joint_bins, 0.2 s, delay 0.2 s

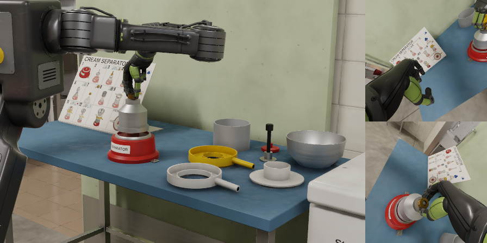R joints 78 65 -80 117 80 -55 7, 450 -195 212, 0 -1 -100, 69 73 0, 27, tips 15 26 125, 24 68 125, 6 68 126, -9 40 61, -21 40 55. L joints 114 50 -105 111 86 -56 36, 494 143 314, -1 0 -100, -87 49 1, 25, tips 16 -19 106, 17 -74 107, 7 -43 74, -10 -40 66, -21 -40 59. Torso joints 433. Base. Camera -1216 -840 524, 94 27 -22, 28 -96 1

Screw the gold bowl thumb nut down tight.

125 112 130 141 86 76 221 32 128 128 128 128 128 128 128 128 128 127 129 127 128 129 127 128 128 128 128 128 128 128 67 128 128 128 128 128 128 128 128 128 128 128 128 128 128 128 128 128 128 128
